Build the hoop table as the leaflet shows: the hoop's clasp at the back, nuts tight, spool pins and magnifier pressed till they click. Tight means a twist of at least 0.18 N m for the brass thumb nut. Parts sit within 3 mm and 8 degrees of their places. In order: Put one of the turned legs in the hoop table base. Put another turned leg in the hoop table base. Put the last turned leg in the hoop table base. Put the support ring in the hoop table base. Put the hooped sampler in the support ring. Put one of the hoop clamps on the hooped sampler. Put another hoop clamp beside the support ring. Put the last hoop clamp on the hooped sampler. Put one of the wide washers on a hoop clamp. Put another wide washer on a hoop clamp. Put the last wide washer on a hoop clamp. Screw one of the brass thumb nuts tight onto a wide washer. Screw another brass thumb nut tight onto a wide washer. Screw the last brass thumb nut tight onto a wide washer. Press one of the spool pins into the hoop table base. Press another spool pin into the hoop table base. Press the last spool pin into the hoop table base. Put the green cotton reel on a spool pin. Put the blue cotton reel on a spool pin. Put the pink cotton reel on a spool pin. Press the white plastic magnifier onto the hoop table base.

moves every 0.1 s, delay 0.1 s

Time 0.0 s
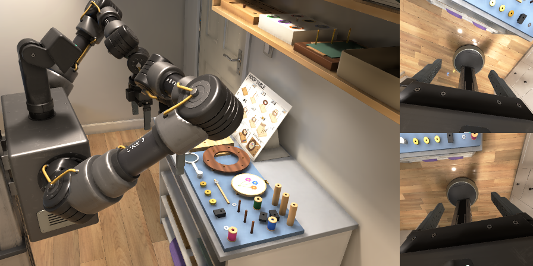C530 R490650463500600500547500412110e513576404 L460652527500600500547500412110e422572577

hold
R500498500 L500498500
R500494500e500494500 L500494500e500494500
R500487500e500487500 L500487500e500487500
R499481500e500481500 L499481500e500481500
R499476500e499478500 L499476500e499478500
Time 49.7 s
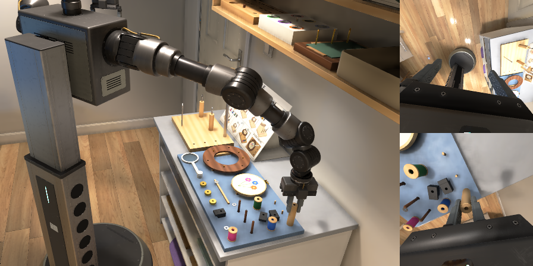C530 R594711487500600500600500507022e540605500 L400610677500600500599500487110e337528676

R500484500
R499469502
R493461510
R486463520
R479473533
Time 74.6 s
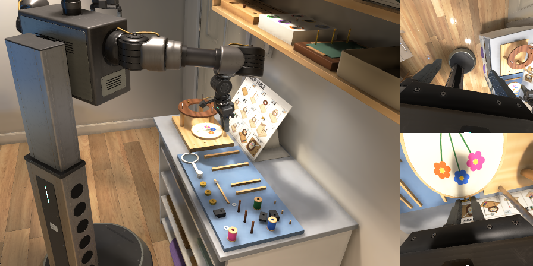C530 R539694597517598506467500594022e549598544 L400610677500600500599500487110e337528677

R475486547e491483558
R479486549e487482557
R483487551e484485553
R490489552
R497490553
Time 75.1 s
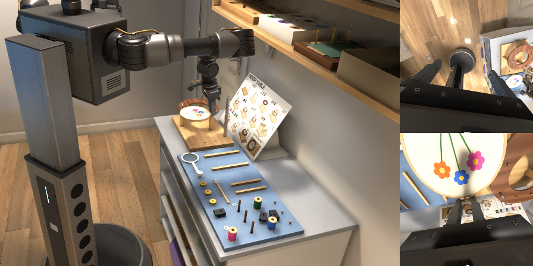C530 R526687622517598506467500594022e543591573 L400610677500600500599500487110e337528677

R503492554
R508496553500500500500
R512497553
R513499552
R511504544
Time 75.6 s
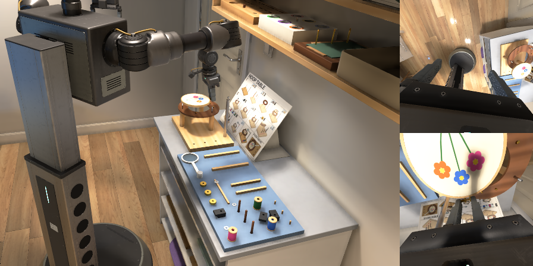C530 R527683650516599505467500594022e532591594 L400610677500600500599500487110e337529676

R509511534
R506516521
R504516510
R502511502
hold
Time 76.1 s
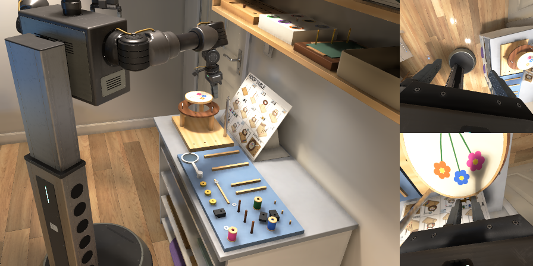C530 R531689666516599505467500594022e521596607 L400610678500600500599500487110e337529676

hold
hold
R500500500
hold
hold
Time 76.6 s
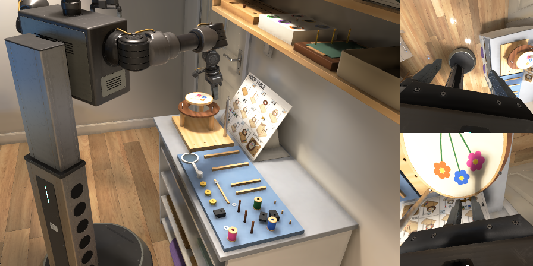C530 R531690666517598506467500594022e521597607 L400610677500600500599500487110e337529676

hold
hold
R501509500
R501518501500499500500
R501521501
R501517501
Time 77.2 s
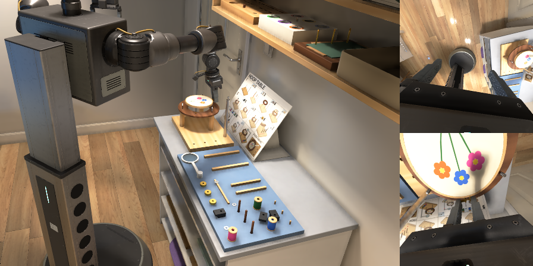C530 R531694667516598506466500594022e520600607 L400610677500600500599500487110e337529676

R500513499
R500509499
R500505500
R500502500
hold
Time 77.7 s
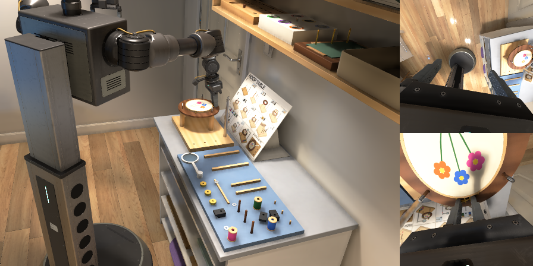C530 R531700667516598506466500594022e519604608 L400610677500600500599500487110e337529676

hold
R500500500500500500510
R500500500500500500509
hold
hold
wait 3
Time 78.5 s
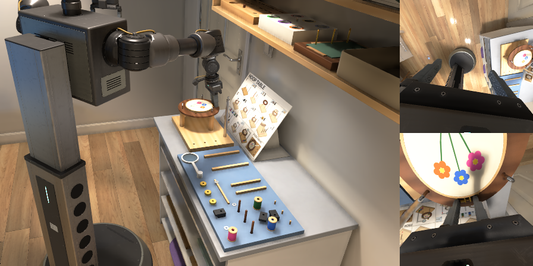C530 R531700667516598506466500594031e519604608 L400610677500600500599500487110e337529676

hold
R500485499500500500505e503486498
R500471495
R500468481500500501500
R499477465
R500490452499500502500
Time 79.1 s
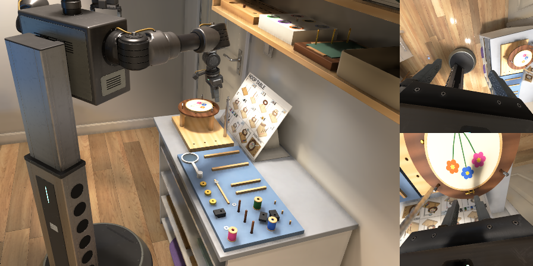C530 R531690662516599506466500594036e523597604 L399610678500600500599500487110e337528677

R500502446
R500509443499500502500
R499510444499500502500
R498510444499501502500e521502456
R498509445499501502500e518500456
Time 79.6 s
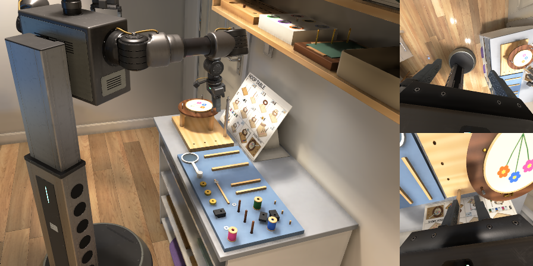C530 R532691634514599505466500594036e539595582 L400610677500600500599500487110e337528677

R499509444499500502500
R499509444499500502500
R499510444499500502500
R500509444499500502500
R499509445499500502500
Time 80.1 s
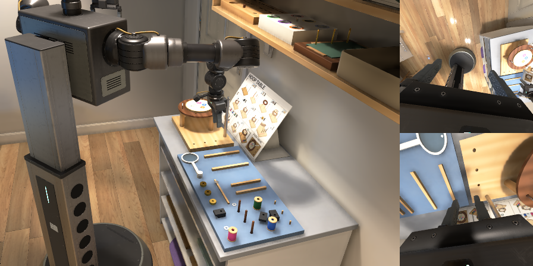C530 R532696605511599504467500594036e548597557 L400610677500600500599500487110e337528677

R499509444499500502500
R499509444e499501448
R499508445499500502500e496501447
R499509445e493503443
R499509445499500502500e488504444
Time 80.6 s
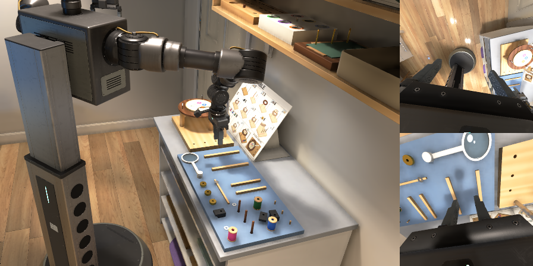C530 R532701575508600503466500594036e549599530 L400610677500600500599500487110e337528677

R499508445
R499509444500500501500
R498509445500500502500
R498509445
R499508446499501501500
